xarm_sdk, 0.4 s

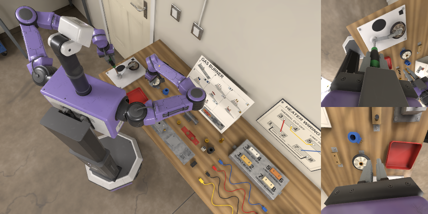R 417 -175 117, 0 0 -100, -95 30 0, 15. L 408 108 191, 9 -15 -98, 50 -85 18, 25. Base. Camera -275 -451 1250, 44 13 -89, 40 -92 7
right.set_servo_cartesian([416.7, -174.9, 117.4, 179.8, -0.1, -107.5])
right.set_gripper_position(136)
left.set_servo_cartesian([407.9, 107.8, 191.0, 169.8, -0.1, 30.6])
left.set_gripper_position(226)
base.move(0.0, 0.0, 0.0)

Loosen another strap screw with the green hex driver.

right.set_servo_cartesian([416.4, -174.8, 117.5, 179.8, -0.1, -107.5])
left.set_servo_cartesian([408.0, 107.5, 182.1, 171.3, -5.0, 4.1])
left.set_gripper_position(81)
base.move(-0.1, 0.0, 0.0)
